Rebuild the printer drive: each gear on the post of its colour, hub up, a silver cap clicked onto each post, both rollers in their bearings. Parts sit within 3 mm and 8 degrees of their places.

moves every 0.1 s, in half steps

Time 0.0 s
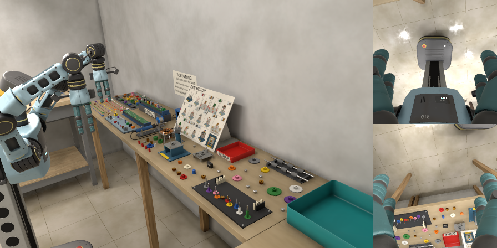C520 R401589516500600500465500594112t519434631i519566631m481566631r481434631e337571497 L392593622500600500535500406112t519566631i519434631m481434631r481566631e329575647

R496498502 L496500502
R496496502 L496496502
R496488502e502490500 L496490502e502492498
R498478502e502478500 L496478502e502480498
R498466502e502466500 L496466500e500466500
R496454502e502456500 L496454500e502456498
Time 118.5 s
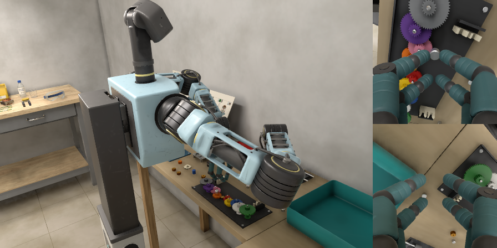C520 R560649471500600500405500532020t519481631i519518631m481518631r481482631e540588398 L521660522500600500564500577010t519513630i519487630m481490629r481509629e497577589

L493512461498496499500
hold
hold
hold
hold
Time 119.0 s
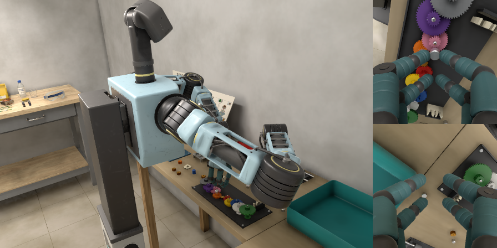C520 R560649471500600500405500532020t519481631i519518631m481518631r481482631e540588398 L520662517500600500562500578010t519513630i519487630m481490629r481509629e499579585

L492502507
L486504512
L486508512
L489510507
L495512503
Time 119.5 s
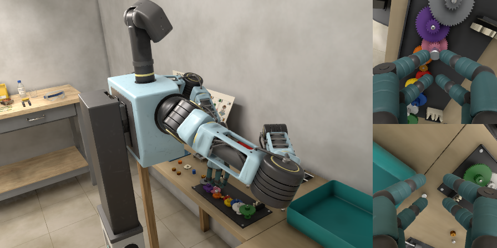C520 R560649471500600500405500532020t519481631i519518631m481518631r481482631e540588398 L519663519501600500562500578010t519513630i519487630m481490629r481509629e498580587

L497514500
L497514500
L497514500
hold
hold
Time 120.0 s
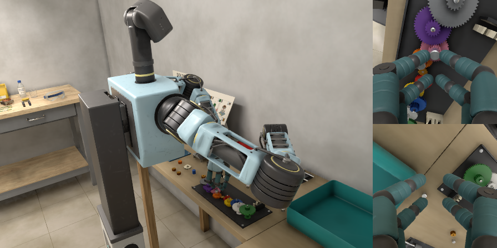C520 R560649471500600500405500532020t519481631i519518631m481518631r481482631e540588398 L519666519500600500562500578010t519513630i519487630m481490629r481509629e498581586

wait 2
Lt500499500i500502499
Lt500499500i500499500
Lt500502500i500498500m500498500r500502500
Lt500502500i500498500
Lm500498500r500502500
Lm500497500r500504500
L497496500t500501500m500496501r500505501
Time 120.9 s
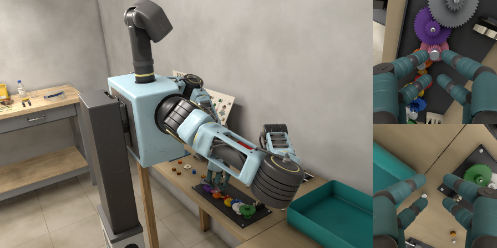C520 R560649471500600500405500532020t519481631i519518631m481518631r481482631e540588398 L519666519500600500562500578014t519515631i519484630m481488629r481512629e498581586

L497490500i500499501m500496502r500505502
L497484500t500502501r500504502
L497480500m500498501
L497482500m500498500
Lm500499500r500501500
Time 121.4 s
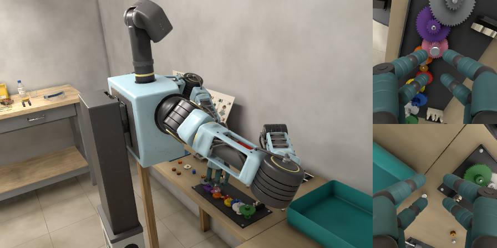C520 R560649471500600500405500532020t519481631i519518631m481518631r481482631e540588398 L519663518501600500562500578018t519517631i519483631m481484631r481516631e498580587

hold
hold
Lt500494500i500505500m500505500r500495500
hold
Lt500494500i500505500m500505500r500495500
Lt500494500i500505500m500505500r500495500
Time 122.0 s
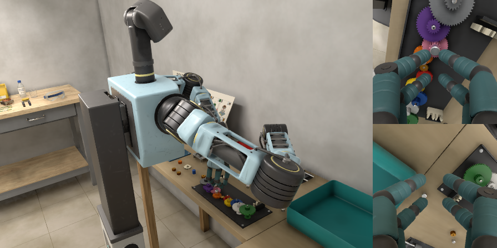C520 R560649471500600500405500532020t519481631i519518631m481518631r481482631e540588398 L519663518500600500562500578009t519512632i519487631m481487631r481513631e498580587

Lt500494500i500505500m500505500r500495500
Lt500494500i500505500m500505500r500495500
L499504502i500506500m500505500r500495500
L499512502t500496498i500505498m500504498r500496498
L497522500t500486492i500520489m500519490r500481490
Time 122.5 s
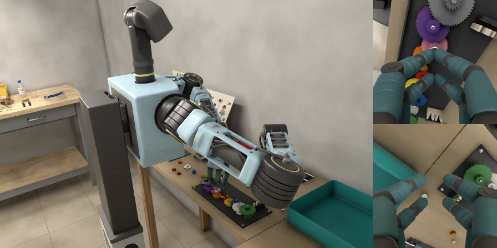C520 R560649471500600500405500532020t519481631i519518631m481518631r481482631e540588398 L519663518500600500562500578000t519506632i519493632m481493631r481507631e498580587

L496526502t500491496i500513494m500512495r500488495
L496528502t500481490i500526484m500524485r500475485
Lt500472482i500539470m500537471r500463471
L494526501t500469478i500542464m500540465r500460465
hold
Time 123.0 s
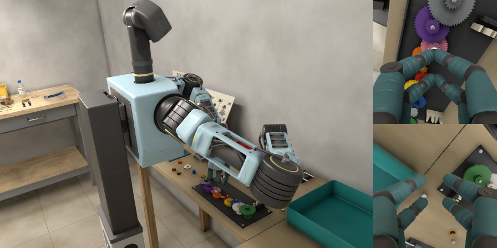C520 R559649471500600500405500532020t519481631i519518631m481518631r481482631e540588398 L519664518500600501562499578000t519505631i519493631m481495630r481505630e498581586

hold
hold
L494510501i500541465m500538467r500461466
L495492503t500478486i500532477m500529478r500471478
L492470517497502498500t500497496i500509493m500507494r500493494
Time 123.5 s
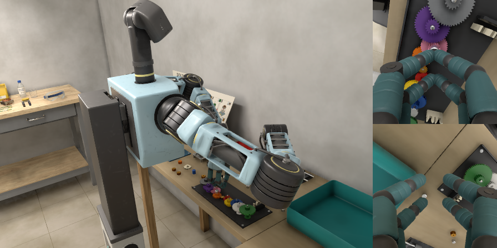C520 R560649471500600500405500532020t519481631i519518631m481518631r481482631e540588398 L519664519500600501562500578000t519505631i519493631m481495630r481505630e498581586

L488452534498506499500t500512500i500491500m500489500r500512500
L481452572498514499500t500515501i500488500m500487501r500514501e462452561
L475476600500522500500i500488502m500488502
L473494621500528500500r500507501
L474502630500530500500
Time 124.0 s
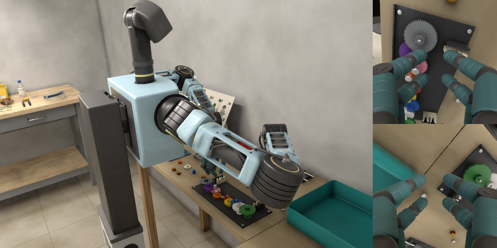C520 R559649471500600500405500532020t519481631i519518631m481518631r481482631e540588398 L515658536501600500572500569020t519519631i519482631m481482631r481518631e489573599

L473504631500530500500
L471504633502530501500
L469504633502530501500e396474561
L470504632502530501500
L471504633503530500500
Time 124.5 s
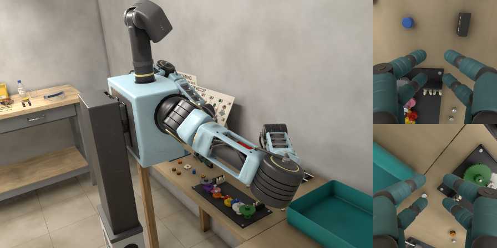C520 R559649471500600500405500532020t519481631i519518631m481518631r481482631e540588398 L510659563500600499585500552021t519519631i519482631m481482631r481519631e467568614

L473504631503530500500e387500536
L471504633503530500500e386506525
L471504633502530501500e394514515
L470504634502530501500e401512509
L470504634502530501500
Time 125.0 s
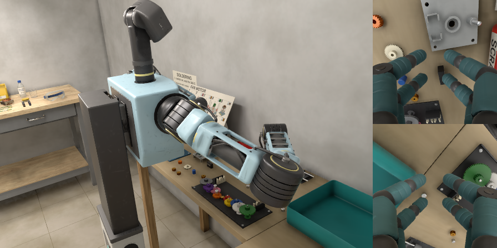C520 R559649471500600500405500532020t519481631i519518631m481518631r481482631e540587398 L504659591500600499594500533021t519519631i519482631m481482631r481519631e444569619

L471504633503530500500
L473504631503530500500
L473504631503530500500
L472504629502530501500
L473512619500528500500
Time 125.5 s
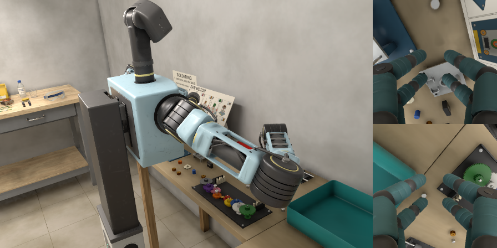C520 R559649471500600500405500532020t519481631i519518631m481518631r481482631e540588398 L499660618500600499599500512021t519519631i519482631m481482631r481519631e431570618

L478522602501524498500
L484534569503516500500
L492540539
L496530515
hold
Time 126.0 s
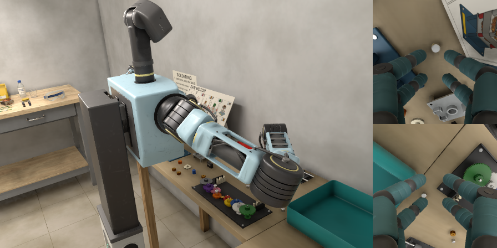C520 R559649472500600500405500532020t519481631i519518631m481518631r481482631e540588398 L497667630500600500600500503021t519519631i519482631m481482631r481519631e432572618

L498504499
hold
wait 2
R498500499
L501500496
hold
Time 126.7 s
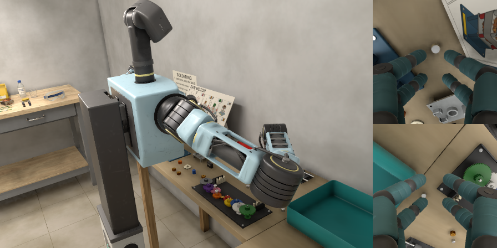C520 R559649471500600500405500532020t519481631i519518631m481518631r481482631e540588398 L497667630500600500600500503021t519519631i519482631m481482631r481519631e432572618

hold
L500498497
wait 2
L500514497
L500528497
L498536499
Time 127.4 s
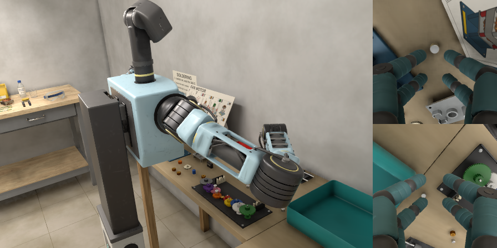C520 R559649471500600500405500532020t519481631i519518631m481518631r481482631e540588398 L497669630500600500600500503021t519519631i519482631m481482631r481519631e434572618

L498532499
L498520499
L498510499
hold
Lt500496500i500505500m500505500r500495500
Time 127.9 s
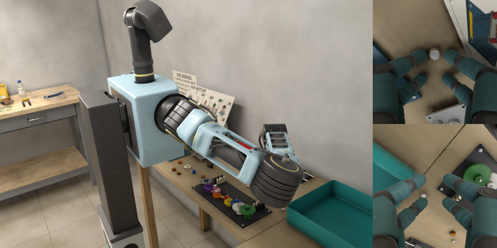C520 R559649471500600500405500532020t519481631i519518631m481518631r481482631e540588398 L497674630500600500600500503021t519519631i519482631m481482631r481518631e436574618

hold
Lt500496500i500505500m500505500
Lt500499500i500503499m500504499r500498499
Lt500497499i500505498m500507498r500495498
hold
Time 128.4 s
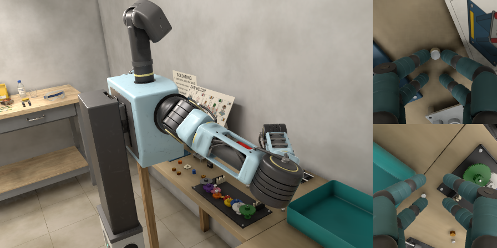C520 R559649471500600500405500532020t519481631i519518631m481518631r481482631e540588398 L497674630500600500600500503012t519515631i519487631m481484631r481513630e436574618

hold
hold
L498482499
L498462496e484482500
L500434484i500504499
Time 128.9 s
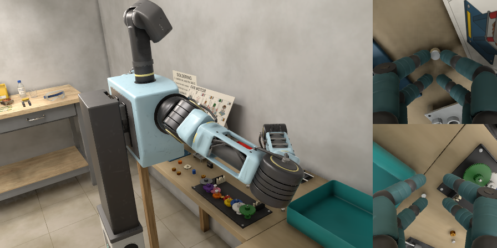C520 R559649472500600500405500532020t519481631i519518631m481518631r481482631e540588398 L497672630500600500600500503010t519514630i519487630m481490630r481510629e435573618

L500418464
L506432428500502500500
L510460393
L512484369499504502500
L513492360
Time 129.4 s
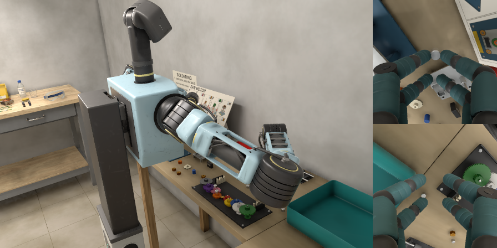C520 R559649471500600500405500532020t519481631i519518631m481518631r481482631e540588398 L499660615500600501600500502010t519514630i519487630m481490630r481510629e431570618

L513496357497504500500
L512496356498504499500e552498505
L512496356e569496503
L512496356498504499500
L510496358
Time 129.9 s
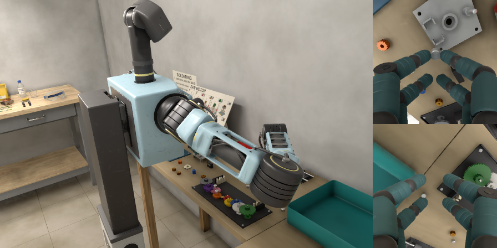C520 R559649471500600500405500532020t519481631i519518631m481518631r481482631e540587398 L502660585500600501600500500010t519514630i519488630m481490630r481510629e442570619

L512496359497504500500
L512496359
L513496357e623514467
L512496356498504499500
L512496356
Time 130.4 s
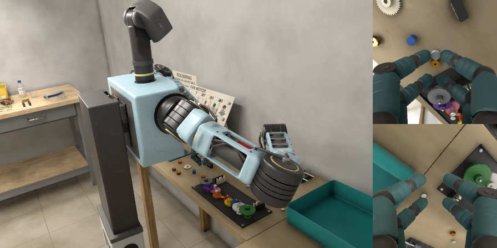C520 R559649471500600500405500532020t519481631i519518631m481518631r481482631e540588398 L504659559500600500600500498010t519514630i519488630m481490630r481510629e466573614

L510496358498504499500
L512496359
L511496363497504500500
L509498372
L507506398e568522424
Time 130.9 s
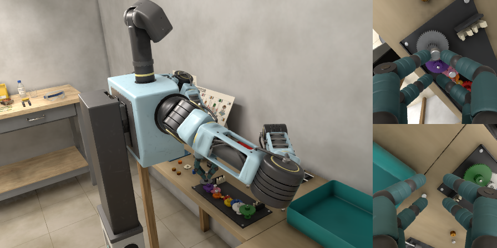C520 R560649471500600500405500532020t519481631i519518631m481518631r481482631e540588398 L507658530500600501600500495010t519514630i519488630m481490630r481510629e489580598

L505512430e543518445
L501512463
hold
hold
hold
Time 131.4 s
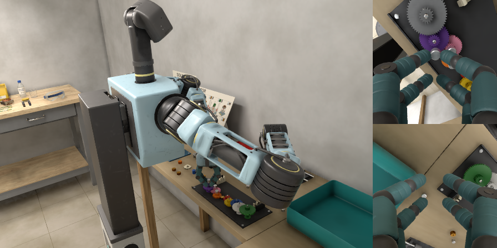C520 R559649471500600500405500532020t519481631i519518631m481518631r481482631e540588398 L508660518500600500600500494010t519514630i519488630m481490630r481510629e495582590

hold
hold
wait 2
L495500503
hold
hold
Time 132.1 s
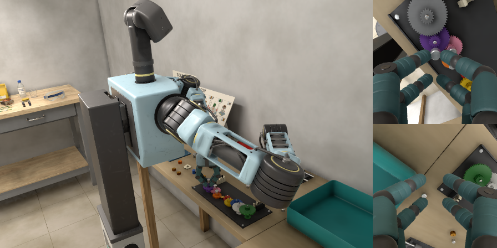C520 R560649471500600500405500532020t519481631i519518631m481518631r481482631e540588398 L508660519500600500600500494010t519514630i519488630m481490630r481510629e494583590

hold
hold
L497502510
L498504519
L498508519
L499510512
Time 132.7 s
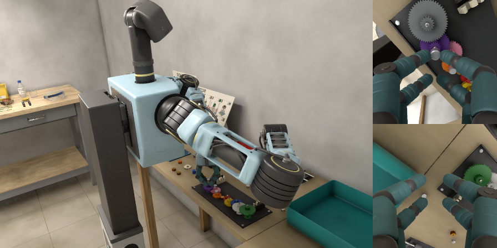C520 R560649471500600500405500532020t519481631i519518631m481518631r481482631e540588398 L508661521500600500600500494010t519514630i519488630m481490630r481510629e493582592

L498512503
L497514500
L497514500
L497514500
hold
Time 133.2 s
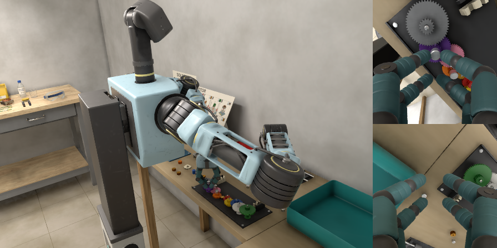C520 R560649471500600500405500532020t519481631i519518631m481518631r481482631e540588398 L508664521500600500600500494010t519514630i519488630m481490630r481510629e493584592

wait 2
Li500503499
Lt500499500i500501500
Lt500501500i500499500m500499500r500501500
Lt500502500i500498500m500498500r500502500
Lt500502500i500498500
Lm500498500r500502500
Li500498500m500497501r500503501
L499494502i500498500m500496501r500504501
L499486502t500501500m500496501r500504501
L499482502
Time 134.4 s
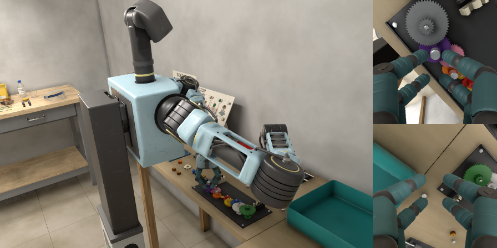C520 R560649471500600500405500532020t519481631i519518631m481518631r481482631e540588398 L508664521500600500600500494016t519516631i519484631m481486630r481514630e493584592

L498480503i500499500r500503501
Lr500502501
hold
Lm500499500
Lt500496500i500504500m500504500r500496500
hold
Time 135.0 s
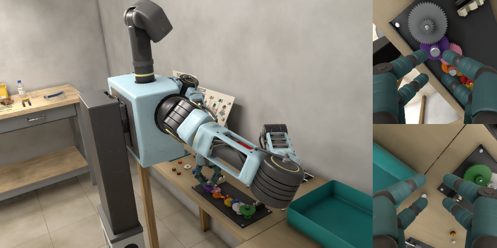C520 R560649471500600500405500532020t519481631i519518631m481518631r481482631e540588398 L508661521500600500600500494017t519516631i519484631m481484631r481517631e493583592

Li500504500r500495500
Lt500496500i500504500m500504500r500495500
Lt500496500i500504500m500504500r500495500
Li500504500m500504500r500495500
Lt500496500i500504500m500504500r500495500
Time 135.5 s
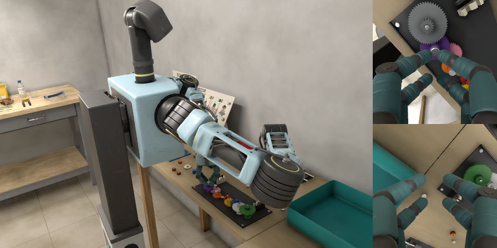C520 R560649471500600500405500532020t519481631i519518631m481518631r481482631e540588398 L508661521500600500600500494004t519510631i519490631m481490631r481509631e493583592

Lt500496500i500504500m500504500r500495500
Lt500496500i500504500m500504500
Li500502500m500502500r500499500
L497500500t500493497i500512495m500512495r500487494
L497508500t500483490i500527483m500527483r500472482
L497518500t500480487i500531478m500531478r500468477
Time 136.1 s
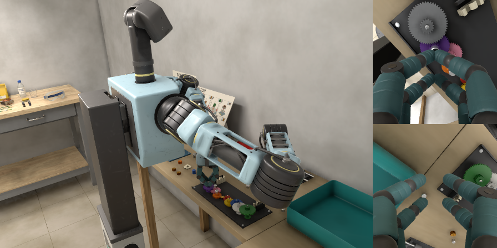C520 R560649471500600500405500532020t519481631i519518631m481518631r481482631e540588398 L508662521500600500600500494000t519505630i519495631m481494631r481505631e493583592

L497524500t500487493i500522487m500522487r500477486
L497528500t500486493i500523486m500524486r500476485
L499528502t500476485i500535472m500536471r500463470
Lt500473482i500539467m500540465r500460464
hold
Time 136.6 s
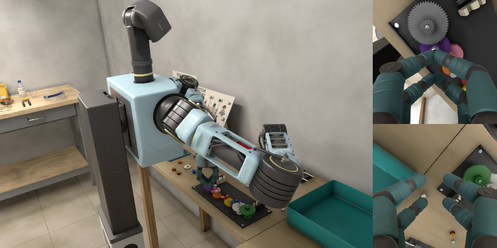C520 R559649471500600500405500532020t519481631i519518631m481518631r481482631e540588398 L508663521501600501600499494000t519504629i519495629m481495630r481504630e493583591

L499526502497500500500
hold
hold
L499508502t500477485i500535472m500536470r500464469
L500488503t500491494i500519488m500520486r500481486
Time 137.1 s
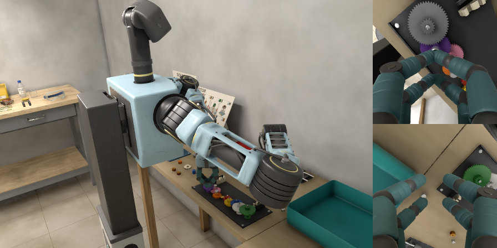C520 R559649471500600500405500532020t519481631i519518631m481518631r481482631e540588398 L508663521501600502600499494000t519504629i519495629m481495630r481504630e494583591

L499454502t500508501i500496500m500496499r500505499
L499416502t500514502i500487502m500487501r500514501
L496386502e497436520
L494372508
L494374531501504498500
